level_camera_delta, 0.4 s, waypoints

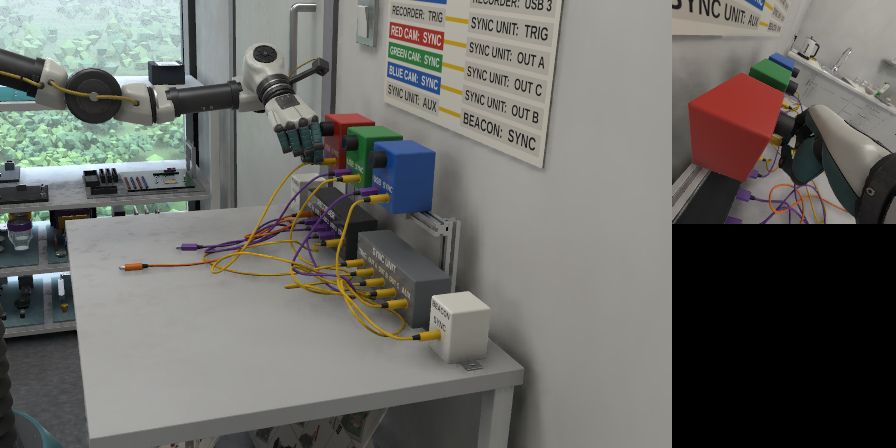R -24 336 1329, 31 93 -18, 28 -27 -92, 0, tips 14 41 106, 18 55 109, 6 45 63, -10 43 56, -22 42 51. Base. Camera 494, 1 31 95, 100 -3 0

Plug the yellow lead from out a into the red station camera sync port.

R497502500500499500500t508523480i506474478m500500500r500500500l501499500 B501500501
